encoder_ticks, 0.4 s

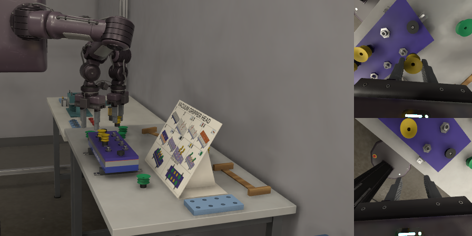R joints 88 37 -113 132 -73 -17 138, 286 -118 193, 0 0 -100, 71 -70 0, 47. L joints 84 29 -108 96 -70 -8 -69, 448 111 156, 0 0 -100, 71 71 0, 36. Torso joints 928. Base. Camera -5 -1804 640, 35 91 -23, 94 -35 4
3047,2463,767,3544,1219,1852,3613,47,3000,2384,820,3142,1255,1957,1264,36,928,0,0,2048

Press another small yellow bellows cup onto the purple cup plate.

3047,2462,768,3544,1219,1852,3614,47,2967,2237,842,3091,1233,1939,1362,25,928,0,0,2048
